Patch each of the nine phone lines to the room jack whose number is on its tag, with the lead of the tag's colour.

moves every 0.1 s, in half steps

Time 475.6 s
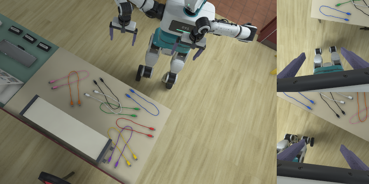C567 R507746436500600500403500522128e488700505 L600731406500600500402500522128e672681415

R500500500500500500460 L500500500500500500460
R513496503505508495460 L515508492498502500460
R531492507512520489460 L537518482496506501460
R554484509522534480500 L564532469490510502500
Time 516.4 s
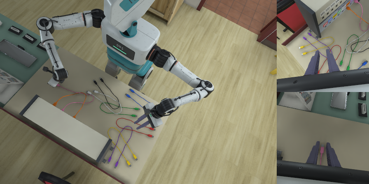C567 R389814392456586524547500588024e393732443 L532770305454587480461501592024e627732353

R500544500498504500500
R500518500
hold
hold
hold
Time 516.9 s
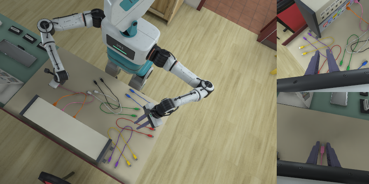C567 R389818392455586524547500588024e394735442 L532770305454587480461501592024e627732353

R514520497500498500500
R525542494500496500500
R521552495
R510548498
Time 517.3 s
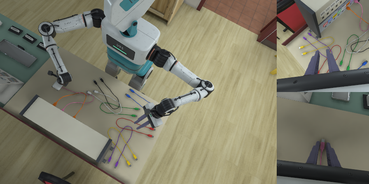C567 R393825391455586523545500589024e395739439 L532770305454587480461501592024e627732353

R504530499
hold
hold
R500502500500498498476
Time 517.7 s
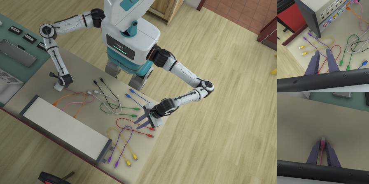C567 R393828391455586523545500589024e395741438 L532770305454587480461501592024e627732353

hold
hold
hold
hold
hold
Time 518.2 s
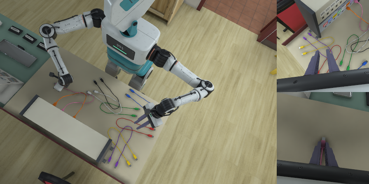C567 R393828391455587522545500589014e395741439 L532770305454587480461501592024e627732353

R500476498
R499448496500498500500e497468503
R500416492500486500500
R501396487500468500500
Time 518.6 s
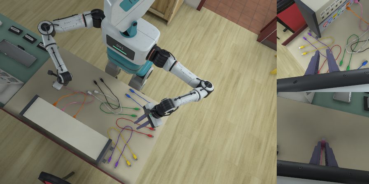C567 R393818389454587520540500591014e394735440 L532770305454587480461501592024e627732353

R503388481500448500500
R508396473502432500500e491440546
R516408459502424501500
R526420448500422502500
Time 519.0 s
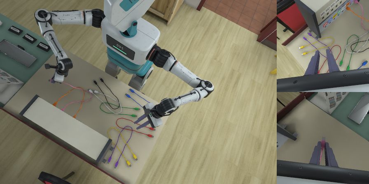C567 R395795383450587497494500600014e392723450 L532770305454587480461501592024e627732353

R531426443500422500500
R534428440500422500500
R542436429500422500500e502476516
R543450419500424500500e504484499
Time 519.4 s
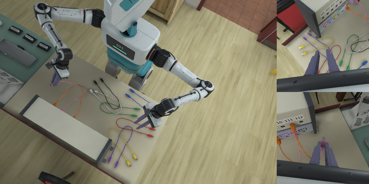C567 R403780370460586469439500579014e392717455 L532770305454587480461501592024e627732353

R526484415500434500500e501502489
R505518420500446500500e499520482
R489536439500468500500e499518482
R483536459e501516479
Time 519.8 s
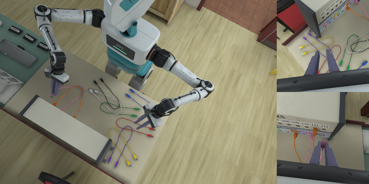C567 R405781353475587457413500550014e393719451 L532770305454587480461501592024e627732353

R489522480
R497508495
hold
hold
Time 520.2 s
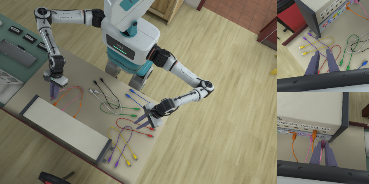C567 R404784351475587457413500550014e393721449 L532770305454587480461501592024e627732353

R500502500500500500500
hold
R496500493
R489498480503500497500
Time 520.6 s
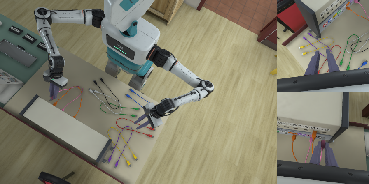C567 R403784350475587457413500550014e393721449 L532770305454587480461501592024e627732353

R485500475
R488500478502500500500
R490500484
R492498485
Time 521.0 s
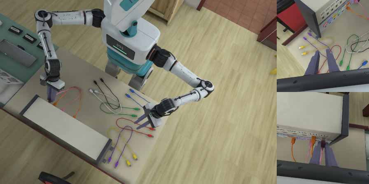C567 R401784345476588458413500550014e394721445 L532770305454587480461501592024e627732353

R493500489
hold
hold
hold
R493500489
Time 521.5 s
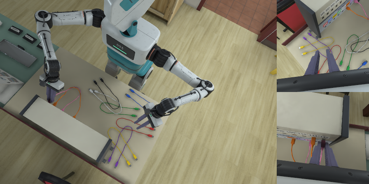C567 R401784344476588459413500550014e394721444 L532770305454587480461501592024e627732353

R487502483
R486502477
R483502475497500503500
R486502477493500504500
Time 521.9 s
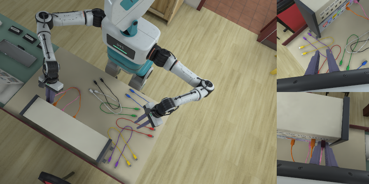C567 R400784343477588459413500550014e395721442 L532770306454586480461501592024e627732353

R487502481491500504500
R493500489494500501500
R498500499498500500500
R500498500500500500500
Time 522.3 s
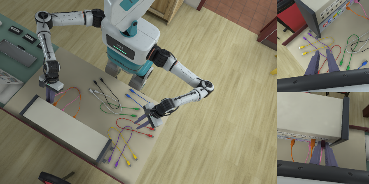C567 R400784343476588458413500550014e394722443 L532770305454587480461501592024e627732353

hold
hold
R500498500500500500510
hold
hold
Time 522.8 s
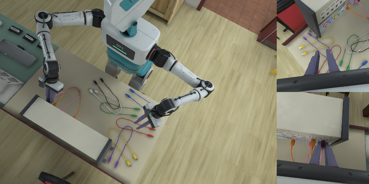C567 R400783343476588458413500550023e394722443 L532770305454587480461501592024e627732353

hold
R500498502 L497502503
R505478511e501482510 L484510518500504500500
R511456526 L466518537500508500500
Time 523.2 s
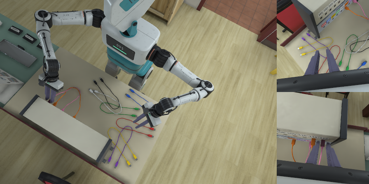C567 R401780345476588458413500550024e395720444 L530772308454587481462501593024e627732352

R510444555500492500500 L446526557500512500500
R500448582500482500500 L432534573500516500500
R485466603498472500500 L424540583500520500500
R475486614500466500500 L421540586500524502500
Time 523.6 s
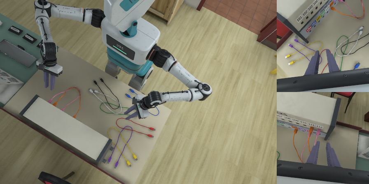C567 R399771363482587454407500536024e391719462 L515779324452587487475501597024e622730347

R472496618500464500500 L421540586500526502500e448478458
R472498618500462500500 L423540586500526500500
R471500615500464498500 L423540586500528500500
R472502608500470498500 L423542586502528500500
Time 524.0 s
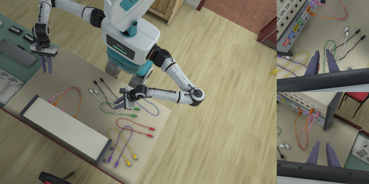C567 R393770388495586450401500510024e393727492 L498788342451587497495501600024e608725337

R479502586500478500500 L422542584502528501500e408490453
R485502562502486500500 L425542585500528502500e395496459
R491500531 L424542583500526502500e388500465
R496500509500498500500 L424542583500526502500
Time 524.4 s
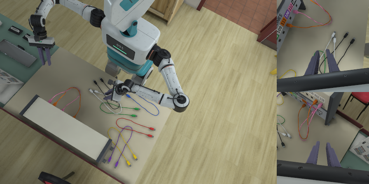C567 R391770399500586450400500501024e398732505 L481798361451587507515500599024e585724327

L424542583500524500500
L426542581500522500500
L435554570500518502500
L450564554500514502500
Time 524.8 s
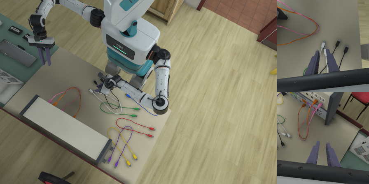C567 R390770399500586450400500501024e398732505 L466809378453587515530500595024e559730325

L474562527e452540504
L491552506e484526502
L501530498500500500500e498516500
L501510498
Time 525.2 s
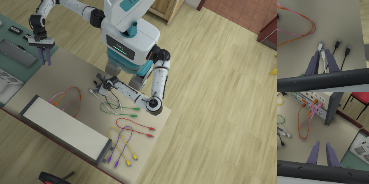C567 R390770399500586450400500501024e398733505 L464818380453587516533500595024e552736326

R500500500
hold
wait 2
L502522500
L501544498
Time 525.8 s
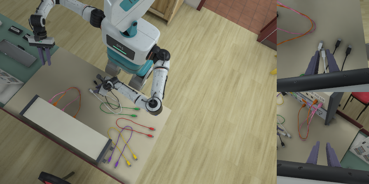C567 R390770399500586450400500501024e398733505 L464821380453587516532500595024e553738326

L503552497
L503544497
L502526500
L500510500
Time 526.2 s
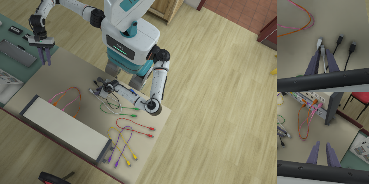C567 R390770399500586450400500501024e398733505 L465829379453587516532500595024e553744326

hold
L500500500500500500476
hold
hold
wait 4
